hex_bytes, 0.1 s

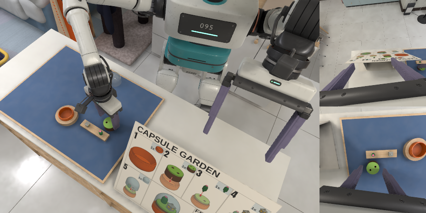R -144 779 401, 0 100 0, -73 0 68, 70. L 196 455 191, -22 87 -45, -90 0 44, 128. Base. Camera 843, 5 86 51, 100 -6 0

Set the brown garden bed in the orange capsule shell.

7FF800828800800800738800800800800800800000800800800
